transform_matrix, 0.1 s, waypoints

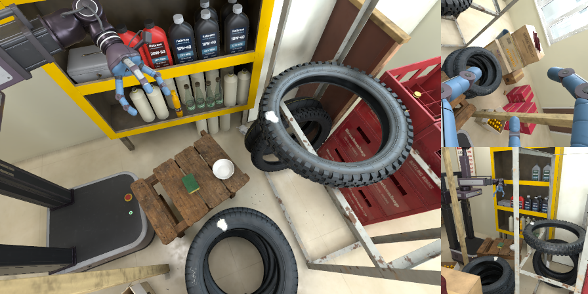R 593 -43 1120, 30 -84 -44, -74 -50 45, 105, tips 0 -61 147, 52 30 147, -52 30 147. Camera 650 -465 1553, 14 44 -89, 94 -34 -2
matrix: 0.601 -0.740 0.304 0.593 -0.192 -0.502 -0.843 -0.043 0.776 0.448 -0.444 1.120; gripper: 0.105; thumb: 0.000 -0.061 0.147; index: 0.052 0.030 0.147; middle: -0.052 0.030 0.147

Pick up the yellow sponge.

matrix: 0.604 -0.736 0.305 0.593 -0.179 -0.498 -0.849 -0.043 0.777 0.458 -0.433 1.071; gripper: 0.106; index: 0.053 0.031 0.147; middle: -0.053 0.030 0.147
